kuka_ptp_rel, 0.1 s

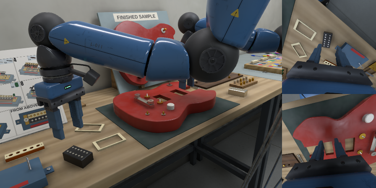R joints -30 5 102 0 -107 40, 413 -22 97, 0 0 -100, 17 99 0, 36. L joints 33 13 93 0 -106 -19, 446 450 103, 0 0 -100, -24 97 0, 48. Torso joints 805. Base. Camera 13 624 340, 67 -66 -35, -71 -70 -5

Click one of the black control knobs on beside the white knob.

R: PTP_REL {A1 3.52, A2 -0.76, A3 1.05, A4 0.02, A5 -0.28, A6 -3.52}
